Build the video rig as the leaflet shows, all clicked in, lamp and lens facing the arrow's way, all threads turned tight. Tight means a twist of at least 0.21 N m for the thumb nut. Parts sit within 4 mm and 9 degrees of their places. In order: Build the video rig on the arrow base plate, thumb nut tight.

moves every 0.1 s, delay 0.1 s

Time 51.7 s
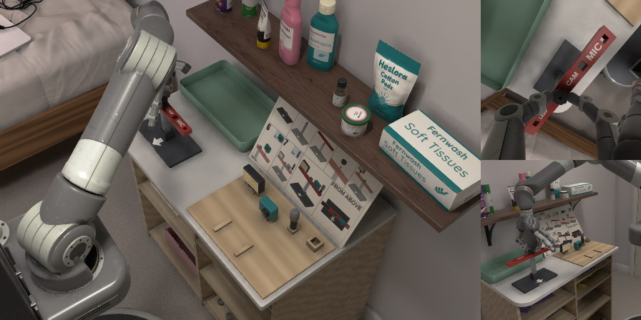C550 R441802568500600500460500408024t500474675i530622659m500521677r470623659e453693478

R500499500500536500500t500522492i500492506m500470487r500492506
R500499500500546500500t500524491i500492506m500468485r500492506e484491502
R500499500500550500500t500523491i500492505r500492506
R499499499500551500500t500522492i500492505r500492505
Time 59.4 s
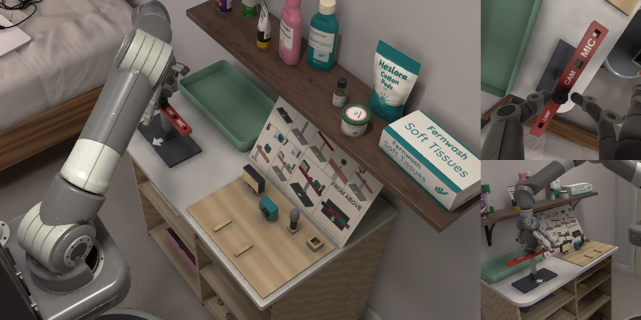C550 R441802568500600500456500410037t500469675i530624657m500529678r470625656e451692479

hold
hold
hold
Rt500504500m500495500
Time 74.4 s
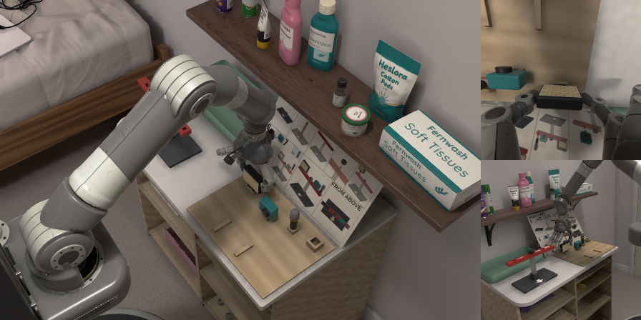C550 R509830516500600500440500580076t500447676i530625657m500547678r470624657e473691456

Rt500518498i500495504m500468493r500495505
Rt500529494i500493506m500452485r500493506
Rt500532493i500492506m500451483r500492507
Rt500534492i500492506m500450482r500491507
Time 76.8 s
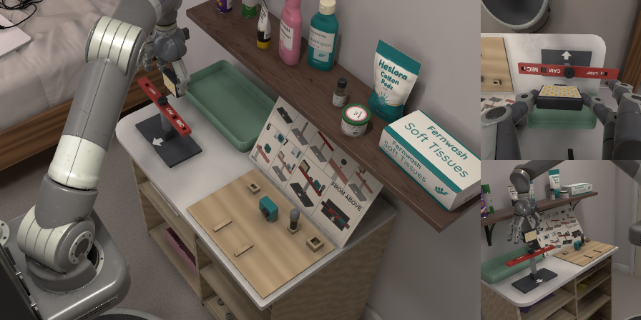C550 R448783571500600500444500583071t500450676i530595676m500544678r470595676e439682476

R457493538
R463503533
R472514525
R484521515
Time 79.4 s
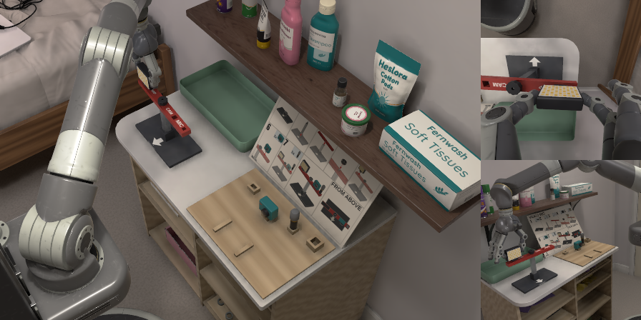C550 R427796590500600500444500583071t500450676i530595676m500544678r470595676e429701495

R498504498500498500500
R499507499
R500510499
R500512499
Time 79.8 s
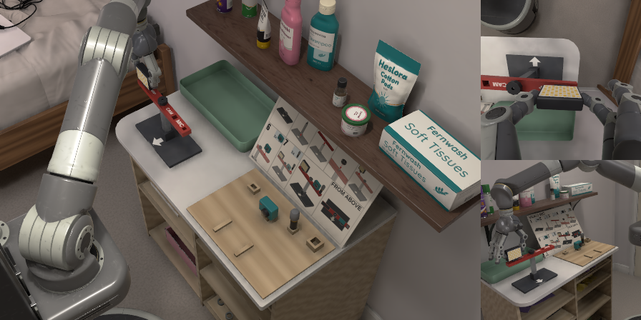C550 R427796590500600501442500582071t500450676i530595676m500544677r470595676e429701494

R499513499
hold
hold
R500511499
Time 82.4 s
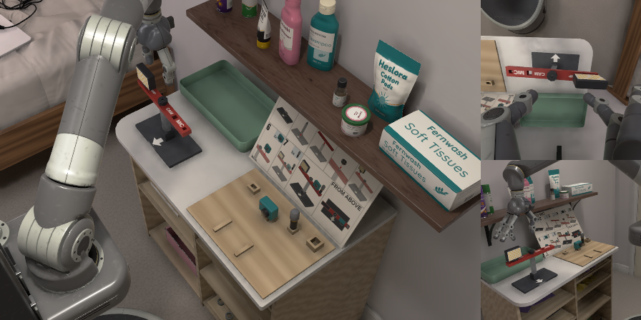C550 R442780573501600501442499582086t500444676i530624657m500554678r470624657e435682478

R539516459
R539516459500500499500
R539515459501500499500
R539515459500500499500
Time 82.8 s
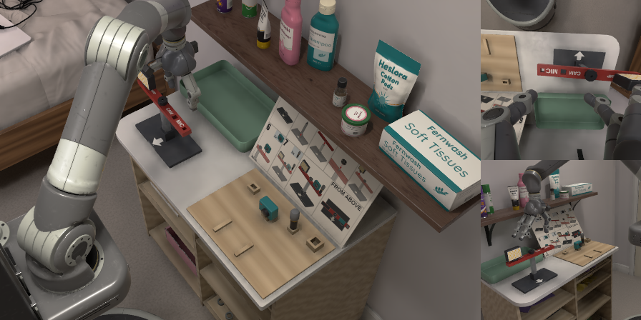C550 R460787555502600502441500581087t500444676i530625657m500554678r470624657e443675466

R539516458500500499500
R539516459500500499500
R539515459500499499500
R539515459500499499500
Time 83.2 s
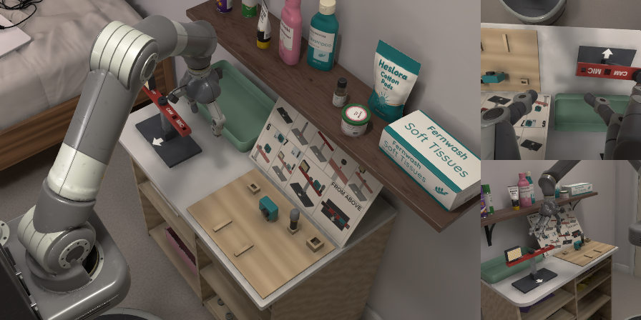C550 R477794536504600503441500581087t500444676i530625657m500554678r470624657e448671456

R539516459501500499500
R539516459501500498500
R539516459
R539516459500500499500
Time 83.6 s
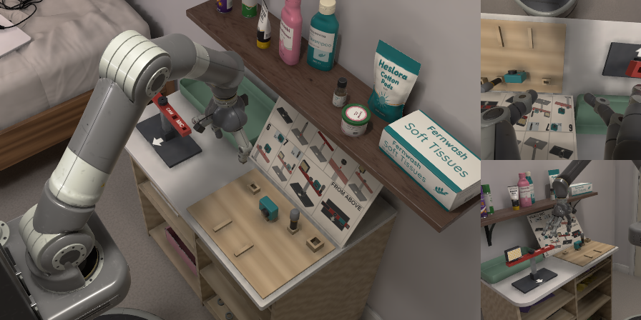C550 R495801518505600505440500580087t500444676i530625657m500554678r470624657e455670447

R539516459500500499500
R538517460
R531521466500500499500
R524525475
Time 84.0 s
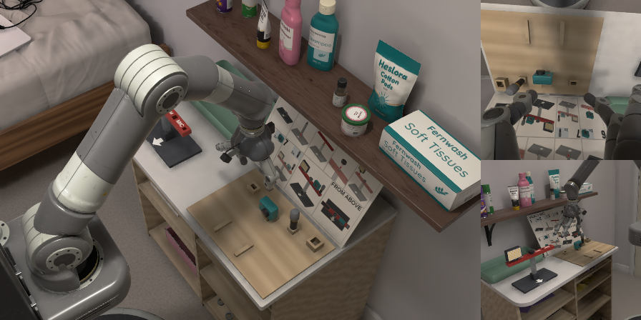C550 R512809500506600505440500580087t500444676i530625657m500554678r470624657e463673439

R514523486
R505519494
R501511498
hold
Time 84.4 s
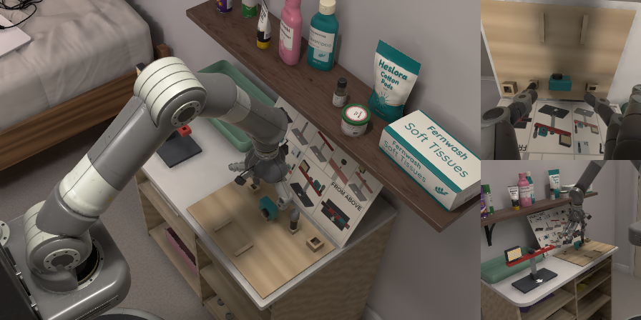C550 R519819492506600505440500580087t500444676i530625657m500554678r470624657e469678438

hold
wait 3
R500500500
R500501501
hold
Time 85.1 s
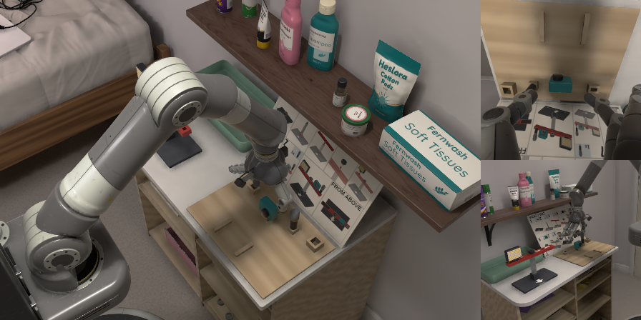C550 R519820492507600505440500580087t500444676i530625657m500554678r470624657e470678439

R500500500
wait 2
R500507500t500505500m500495500
R500514500
R500519500t500505500m500495500
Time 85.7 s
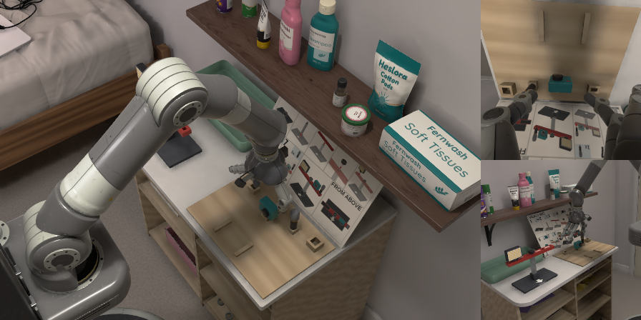C550 R519821492507600505440500580086t500444676i530625657m500554678r470624657e470679439

R500520500t500505500m500495500
R500518499t500505500m500495500
R501513499t500505500m500495500
R500507500t500505500m500495500
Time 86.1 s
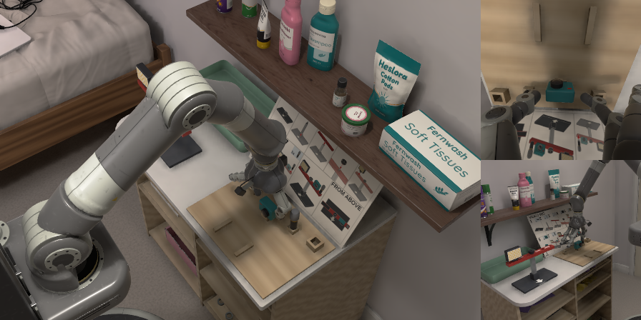C550 R519830492507600505440500580074t500450676i530625657m500547678r470624657e474683442

Rt500505500m500495500
Rt500505500m500495500
Rt500505500m500495500
Rt500505500m500495500
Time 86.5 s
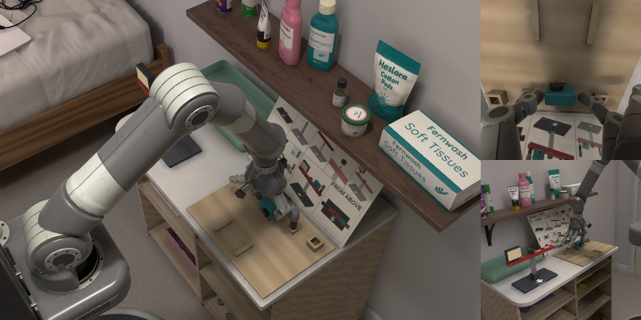C550 R519831492507600505440500580063t500456676i530625657m500542678r470624657e474684443

Rt500505500m500494500
Rt500505500m500494500
Rt500501500m500499500
Rt500511497i500498502m500482495r500497503
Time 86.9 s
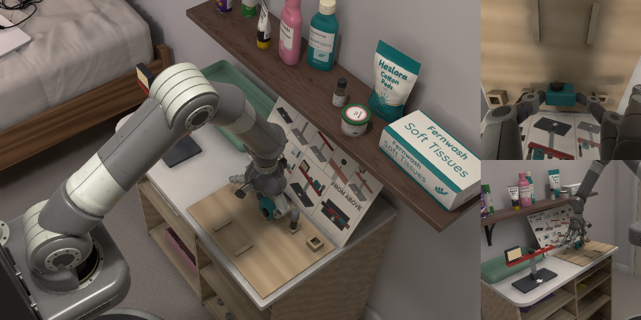C550 R519831492507600505440500580053t500460676i530625657m500537679r470624657e474684443

Rt500523493i500495505m500464487r500493506
Rt500532489i500491507m500453479r500493506
Ri500492507r500492506
Rt500532489i500492506m500453479r500492506
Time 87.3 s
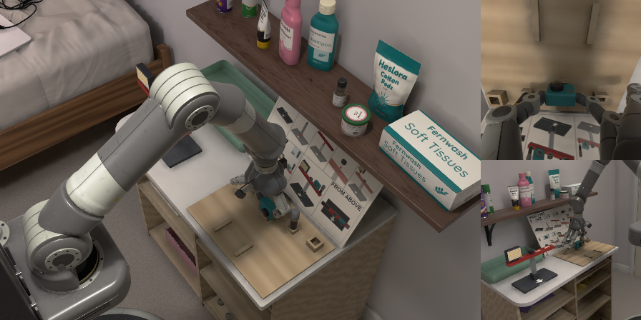C550 R519831492507600505440500580049t500462675i530618663m500534678r470618662e474684443

Ri500492506r500492506
R500498500i500492505r500492505
R500489500i500492505r500492505
R499478501i500494504r500492505
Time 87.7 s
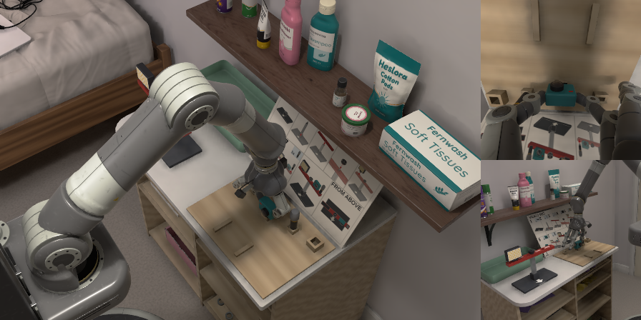C550 R519831492507600505440500580049t500462675i530608670m500535678r470608670e474684443

R494468506i500493504r500492505
R487463512i500496502r500494503
R476464521
R467469529i500498501
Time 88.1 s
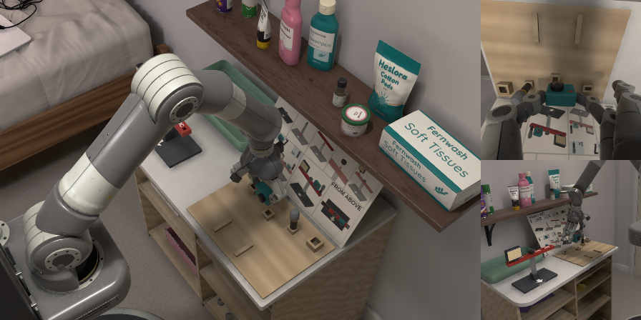C550 R515816496507600505440500580049t500462675i530601674m500535678r470599675e468677440

R462474534500501500500i500497501r500497501
R461477536
R461477536i500497501r500497501
R461478536500500501500t500531490i500496501
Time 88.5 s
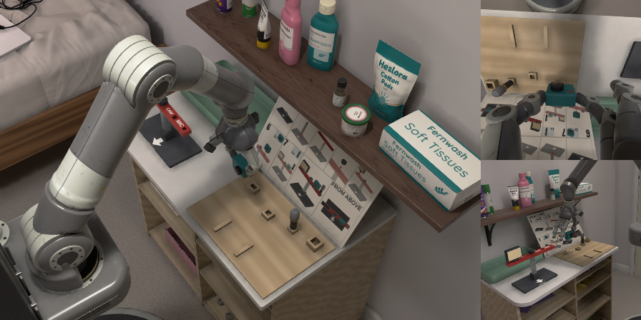C550 R498805511508600505441500581049t500462675i530598675m500535678r470596676e456670444

R461478536
R461478536500501501500
R461478536
R461478536
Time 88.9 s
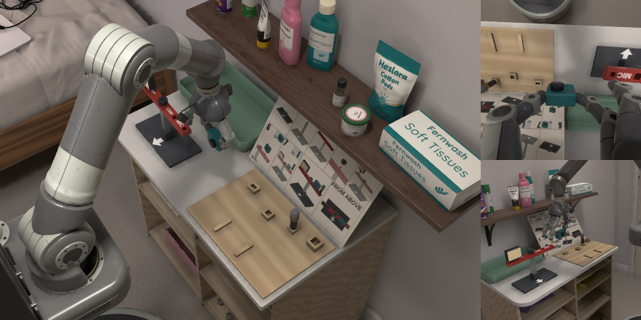C550 R480795528507600505442500581049t500462675i530594676m500535678r470595676e448668449

R461478535
R461479535501501500500
R462483535
R464489532
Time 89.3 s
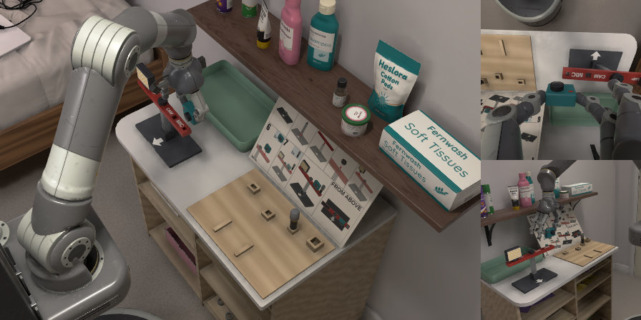C550 R463786544507600506442499582049t500462675i530594676m500535678r470595676e441667455

R471502526
R479514519
R489520510
R496518504
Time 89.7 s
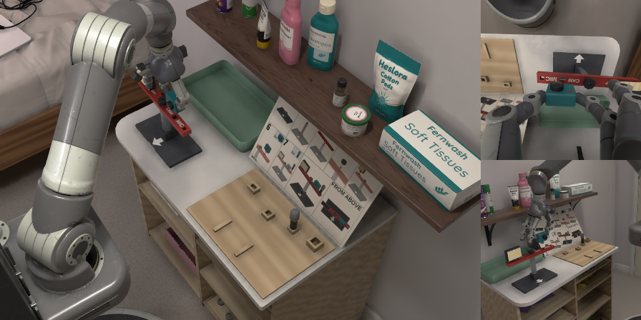C550 R452787554507600505442500582049t500463675i530594676m500535678r470595676e437671463

R500510500
hold
hold
hold
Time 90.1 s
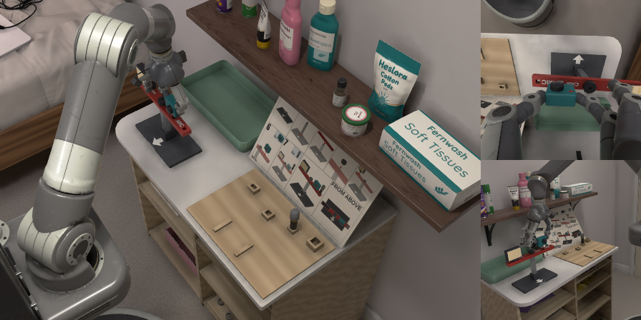C550 R451792555507600506442499582049t500463675i530594676m500535678r470595676e438673466

R499501498500501501500
R499503498499502501500
R500504498
R500504499
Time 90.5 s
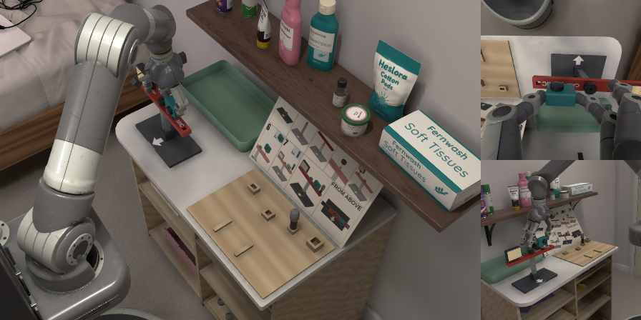C550 R451793554506600505444499583049t500463675i530594676m500535678r470595676e438673466

R500504500
R500505500
R500506500
R500507500
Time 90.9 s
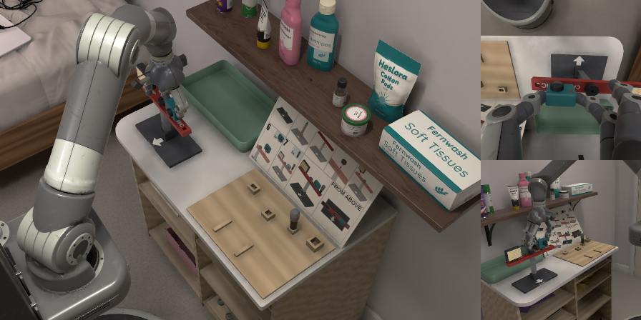C550 R451795554506600505444499583049t500463675i530594676m500535678r470595676e439674467

R500507500
R500506499
R500503499
hold
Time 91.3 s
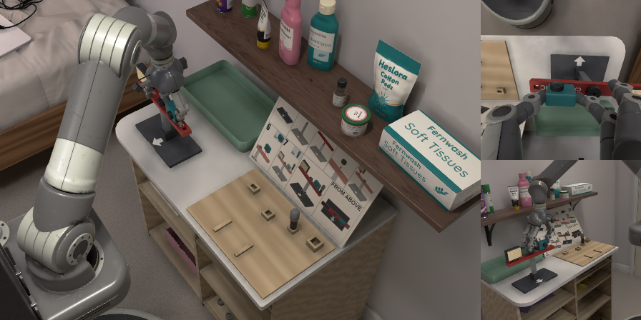C550 R451797554506600505444499583049t500463675i530594676m500535678r470595676e439675468

hold
R500501500500499500500
R501501500500498500500
R501504500
R501507500500499500500
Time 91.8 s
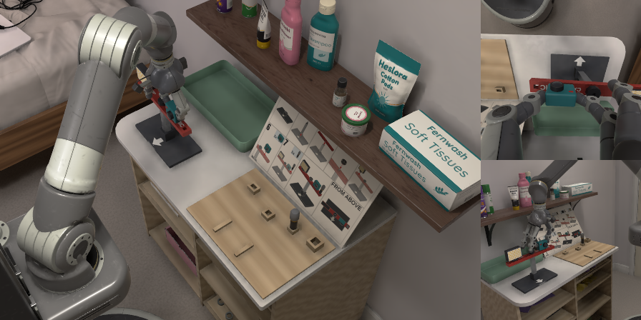C550 R451797554506600505442499582049t500463675i530594676m500535678r470595676e439675468

R501510500
R501512500
R500513500
hold
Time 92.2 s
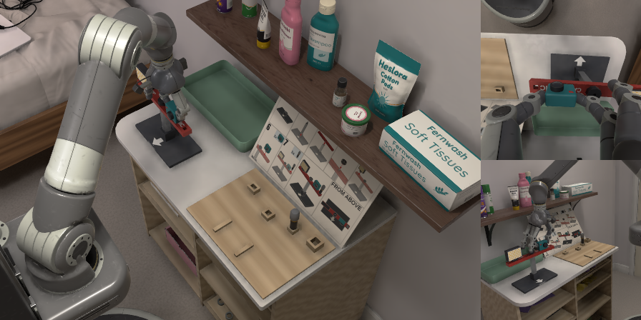C550 R451798554507600506442499581049t500463675i530594676m500535677r470595676e439675468

hold
R501511500500500501500
R501507500
R500502500
R500499500
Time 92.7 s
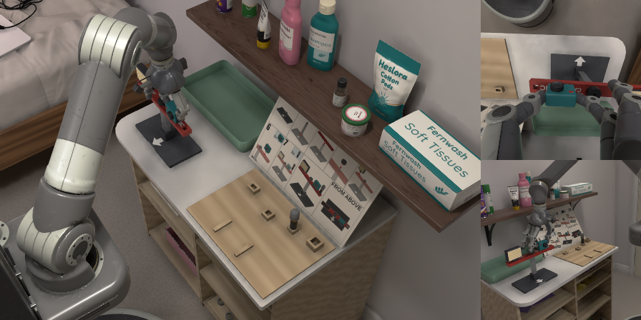C550 R451798554506600505442499581049t500463675i530594676m500535677r470595676e439675468

R501497500
R501496500
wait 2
Rt500516496m500474492
Rt500501500m500499500
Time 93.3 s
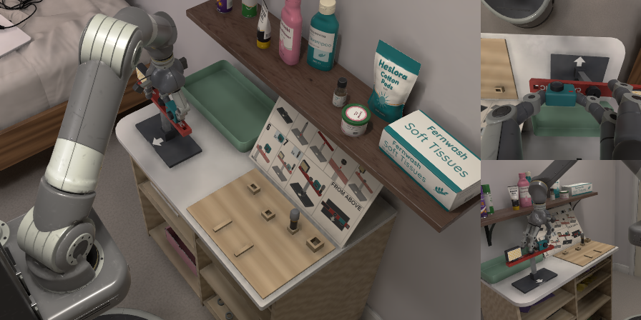C550 R451798554506600505442499581049t500463675i530594676m500535678r470595676e440675468

Rt500499500m500501500
R500498500t500497500m500502500
Rt500497500m500502500
R500498500t500494500i500509496m500506500r500509496
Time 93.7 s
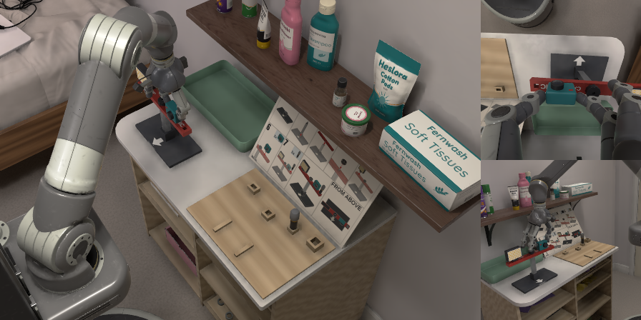C550 R451797554506600506442499581054t500460675i530594676m500538678r470595676e439675467

R500488499t500494500i500519490r500517491
R502477497t500496500i500517490r500517490
R509471491i500516489r500516489
R518471484i500512491r500514490
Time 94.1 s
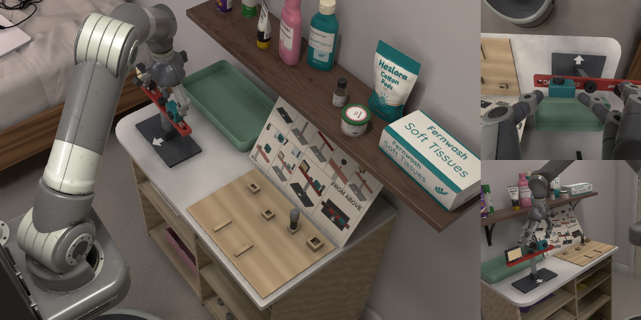C550 R452790553506600506442499581065t500455675i530611667m500543678r470611667e439673465

R529482475499500501500i500511492r500511492
R539495466i500506496
R545507462498500501500i500503497r500502498
R547513461498499501500
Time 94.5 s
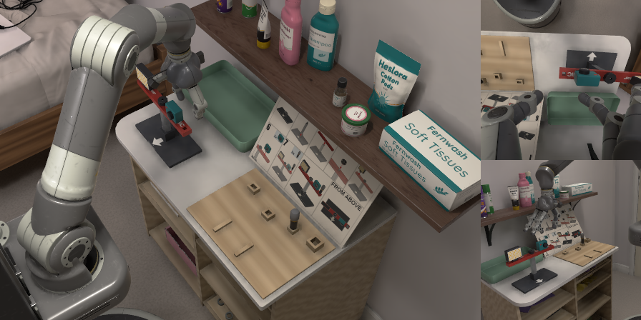C550 R466784541505600505442499581066t500455675i530624657m500543678r470623659e440667455

R546516461i500501499r500503497
R546516460499500501500i500505496
R546515460499500501500i500505496
R546516460498500501500i500502498
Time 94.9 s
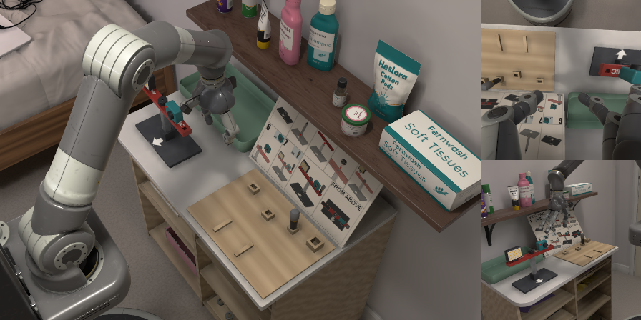C550 R487791523503600504441499581066t500455675i530624658m500543678r470622659e448667447

R546516461498500501500
R546515461499500501500i500501499
R546515460499500501500
R546516460
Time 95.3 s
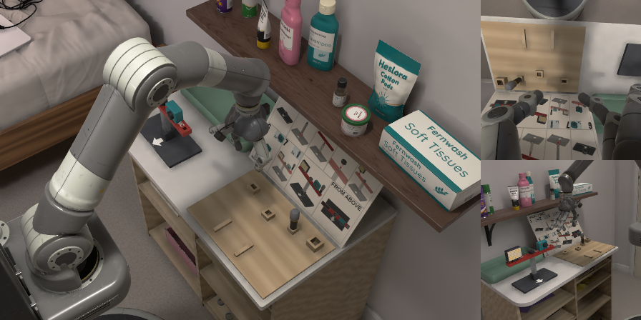C550 R507798505501600502440499580066t500455675i530623659m500543678r470622659e457669441

R546516461499499500500
R545516462499499500500
R541516465499500500500
R535517470
